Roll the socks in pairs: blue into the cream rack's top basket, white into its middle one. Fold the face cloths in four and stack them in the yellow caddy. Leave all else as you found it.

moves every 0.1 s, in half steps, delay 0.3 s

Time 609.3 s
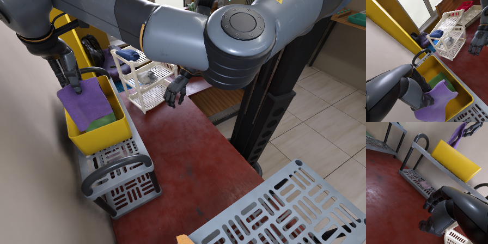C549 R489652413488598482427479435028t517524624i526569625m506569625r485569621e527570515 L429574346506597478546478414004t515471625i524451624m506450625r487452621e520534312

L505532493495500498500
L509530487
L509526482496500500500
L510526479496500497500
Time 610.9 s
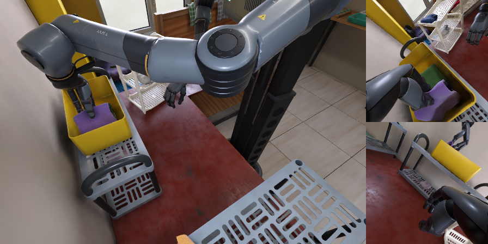C549 R489652413488598482427479435028t517524624i526569625m506569625r485569621e527570515 L428597347509596472546471416004t515471625i524451624m506450625r487452621e518542317

L492510515
hold
hold
hold
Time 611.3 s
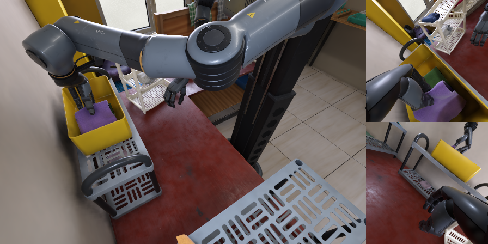C549 R489652413488598482427479435028t517524624i526569625m506569625r485569621e527570515 L425599352509596472546471416004t515471625i524451624m506450625r487452621e515542322

hold
L498504505
L495508512
L491514518
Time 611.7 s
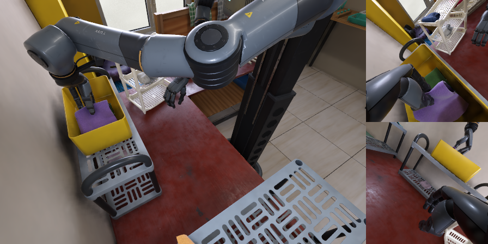C549 R489652413488598482427479435028t517524624i526569625m506569625r485569621e527570515 L425600353509596472546471416004t515471625i524451624m506450625r487452621e515542323

L490518521
L490520521
L490520521497500499500
L490520521
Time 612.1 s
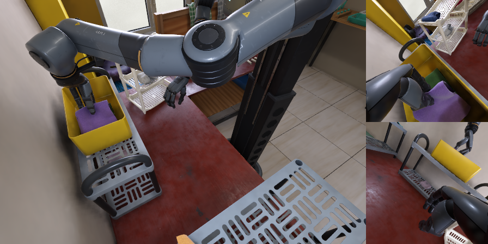C549 R489652413488598482427479435028t517524624i526569625m506569625r485569621e527570515 L424602356509596472546471416004t515471625i524451624m506450625r487452621e513543327

L490520521498500501500
L491524518496502500500
L491524518493502499500
L494520514
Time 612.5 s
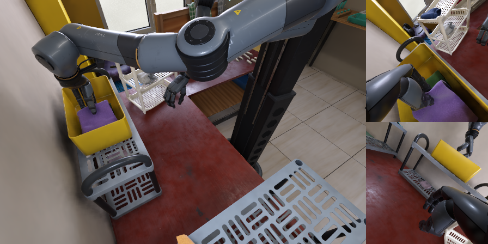C549 R489652413488598482427479435028t517524624i526569625m506569625r485569621e527570515 L422606360510595471546470416004t515471625i524451624m506450625r487452621e511543332

L496512511496500500500
L497506504
hold
hold
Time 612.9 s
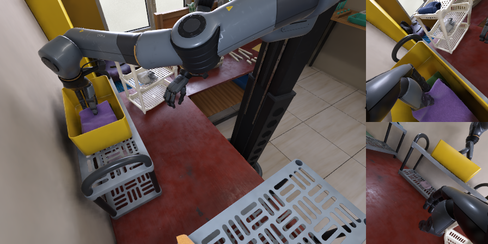C549 R489652413488598482427479435028t517524624i526569625m506569625r485569621e527570515 L420612363510594468545467417004t515471625i524451624m506450625r487452621e508544340

hold
L499498503503500501500t503477493i499508497m500503498r500498500
L496496506505500502500t502489497i500495501m500492500r499489501
L496494506508500503500t502504499i502481502m500482500r498478501
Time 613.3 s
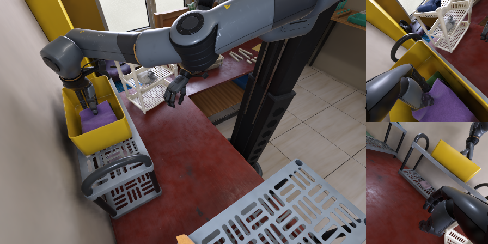C549 R489652413488598482427479435028t517524624i526569625m506569625r485569621e527570515 L419612364510594467545466417004t515471625i524451624m506450625r487452621e508543340

L497496508508500503500t501510499i502476501m500479500r498474501
L496496506508500503500t501513499i502478499m500482499r498483499
L497496508508500503500i501486497m500490499
L496496506508498503500t500503500i500496499m500497500r500499499
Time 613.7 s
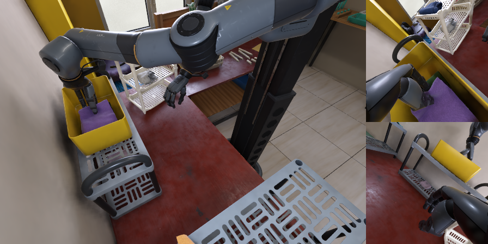C549 R489652413488598482427479435028t517524624i526569625m506569625r485569621e527570515 L419611365509595470545470416010t516470624i524445626m506442625r486442622e508544340

L495498507508498503500
L496498506508500503500
L497498508507500501500t500499500
L496496506507500501500
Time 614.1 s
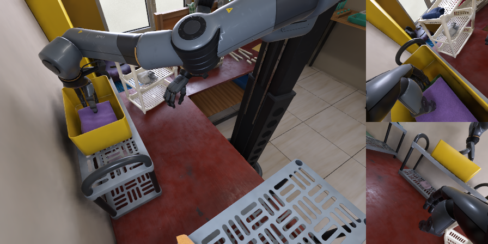C549 R489652413488598482427479435028t517524624i526569625m506569625r485569621e527570515 L418611367507597476546476415041t517482623i526424624m506425624r485425621e509544339

L496496506508500503500
L496496506508500503500
L496498506506500504500
L498498505504500503500
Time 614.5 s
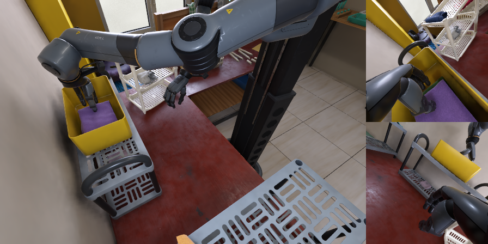C549 R489652413488598482427479435028t517524624i526569625m506569625r485569621e527570515 L417610369505598482547482413039t517481624i526425625m506426625r485426621e509545339

hold
hold
hold
L500490500503500501500
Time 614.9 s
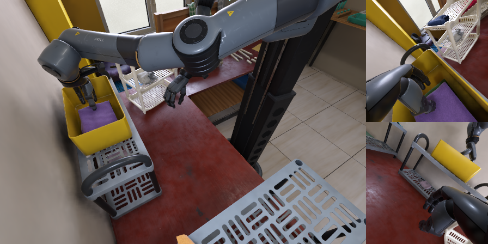C549 R489652413488598482427479435028t517524624i526569625m506569625r485569621e527570515 L416609370503599486547486413039t517481624i526425625m506426625r485426621e509545339

L501478502505500502500e502492481
L501464502506500504500
L500456500506500504500
L502452499505500502500
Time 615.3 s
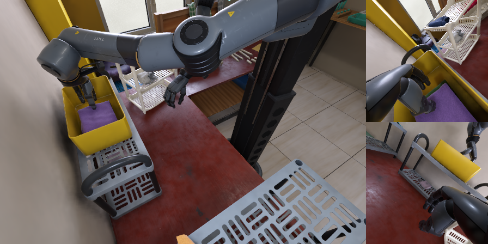C549 R489652413488598482427479435028t517524624i526569625m506569625r485569621e527570515 L416608370503599487547487413039t517481624i526425625m506426625r485426621e509545338

L504450498505500502500
L505452493505500502500
L508454489504500503500
L511454486503500501500
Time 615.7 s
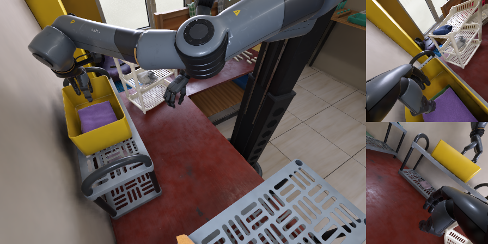C549 R489652413488598482427479435028t517524624i526569625m506569625r485569621e527570515 L416597370500600492547493412039t517481624i526425625m506426625r485426621e511543331

L512456483503500501500
L513456480
L514460482503500501500
L512468483
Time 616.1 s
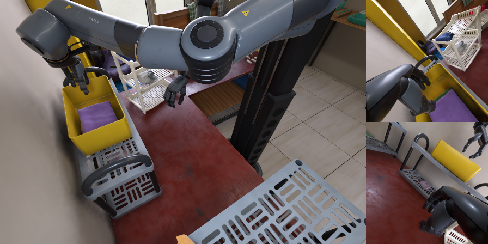C549 R489652413488598482427479435028t517524624i526569625m506569625r485569621e527570515 L418587368499600494547495412039t517481623i526425625m506426625r485426621e513541325

L509478487
L505488493
hold
hold
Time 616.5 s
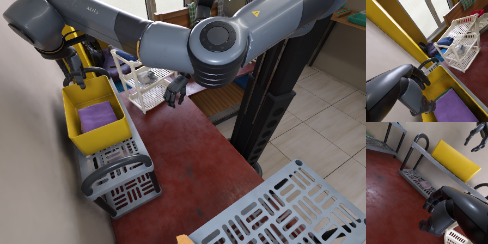C549 R489652413488598482427479435028t517524624i526569625m506569625r485569621e527570515 L421581364498600495547497412039t517481623i526425625m506426625r485426621e515540321

hold
hold
L500500500
Le499510507
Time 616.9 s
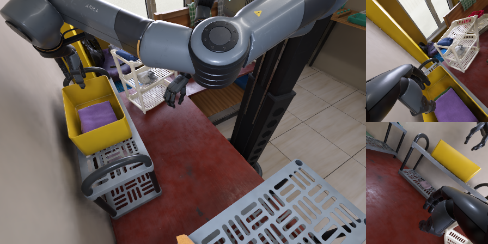C549 R489652413488598482427479435028t517524624i526569625m506569625r485569621e527570515 L421580364498600495547497412039t517481623i526425625m506426625r485426621e516540320

Le500528518
Le501536524
Le500534527
hold
hold
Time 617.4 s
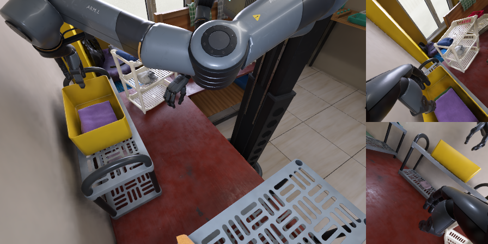C549 R489652413488598482427479435028t517524624i526569625m506569625r485569621e527570515 L421580364498600495547497412039t517481624i526425625m506426625r485426621e516542322

hold
L510498484t500503500i500498500m500497500r500497500
L523498469499500498500
L537496448t500502500
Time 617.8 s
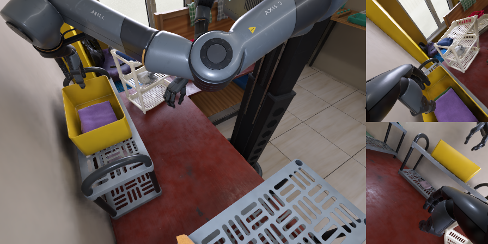C549 R489652413488598482427479435028t517524624i526569625m506569625r485569621e527570515 L421580364498600495547497412039t517481623i526425625m506426625r485426621e516547325

L548496434501498497500
L552496430500498496500
L550496430
L551498432498498496500
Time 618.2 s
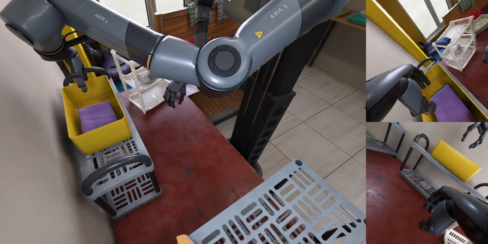C549 R489653413488598482427479435028t517524624i526569625m506569625r485569621e527570515 L425579358499600495547496412043t517483623i526424625m506423625r485423621e520548320

L551500432498498496500
L551498432498500496500
L550498430498500496500
L550500430498498496500
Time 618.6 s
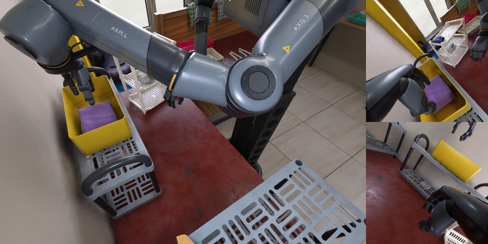C549 R489652412488598482427479435028t517524624i526569625m506569625r485569621e527570515 L438579341501600494549494413043t517483623i526424625m506423625r485423621e533552308

L552500430498498496500
L553500431498498496500
L552502434498500496500
L552506434496500497500
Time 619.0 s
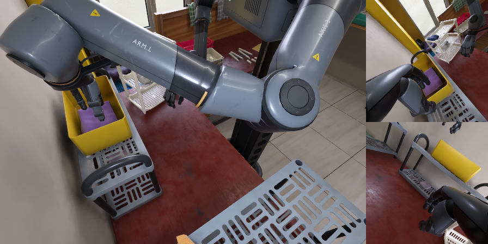C549 R489652413488598482427479435028t517524624i526569625m506569625r485569621e527570515 L449579326503600493549493413043t517483623i526424625m506423625r485423621e544552300

L552508434496500497500
L551510432496498497500
L551514432
L552518434496498497500
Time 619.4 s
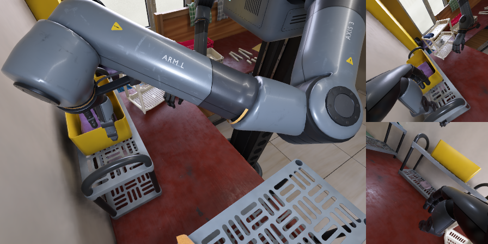C549 R489652413488598482427479435028t517524624i526569625m506569625r485569621e527570515 L461579311504599491550490414043t517483623i526424625m506423625r485423621e555551295

L551518437
L550520435496500497500
L550524435496500496500
L551526437496498496500
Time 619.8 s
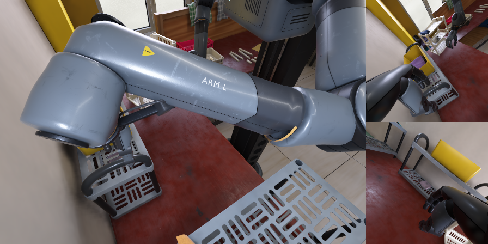C549 R489652412488598482427479435028t517524624i526569625m506569625r485569621e527570515 L471582299506599489551488415043t517483623i526424625m506423625r485423621e563551293

L551526437496498497500
L551526437496498497500
L551528437496498497500
L550532439496500497500
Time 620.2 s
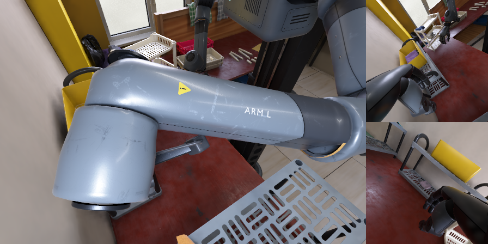C549 R489652413488598482427479435028t517524624i526569625m506569625r485569621e527570515 L484588283508599486551484415043t517483623i526424625m506423625r485423621e574549291

L549532442496500497500
L539526452496500497500
L528518466496498497500
L515508481
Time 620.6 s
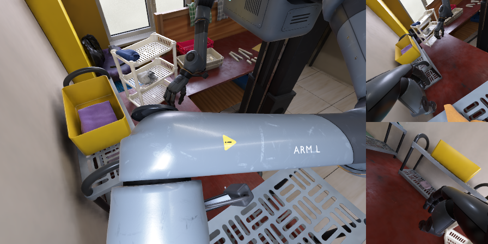C549 R489652413488598482427479435028t517524624i526569625m506569625r485569621e527570515 L495594269510598484551482416043t517483623i526424625m506423625r485423621e580548290

hold
hold
hold
L497504504497502499500t500497500i500503500m500503500r500503500
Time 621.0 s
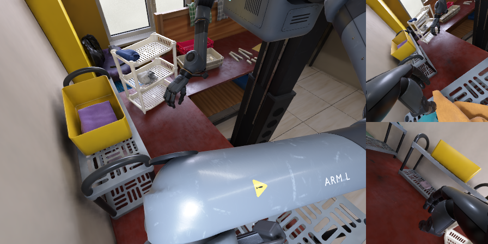C549 R489652412488598482427479435028t517524624i526569625m506569625r485569621e527570515 L500597263511598483552480417043t517483623i526424625m506423625r485423621e582548290

L496510504494502496500t500496500i500502500m500502500r500504500
L492518506490502494500t501490499i500505499m500503499
L489522510488502493500t500498500i500502500
L489526510488504493500t500493499i500505499m500503499
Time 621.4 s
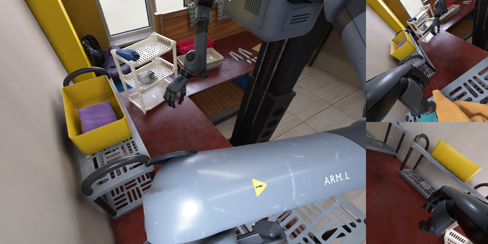C549 R489652413488598482427479435028t517524624i526569625m506569625r485569621e527570515 L500598263512598481551478417041t517482623i526425625m506424625r485424621e581548290

L491528509488504493500t499503500i500499500m500501500
L493530508488502493500
L494530505488502495500
L497530504489502496500
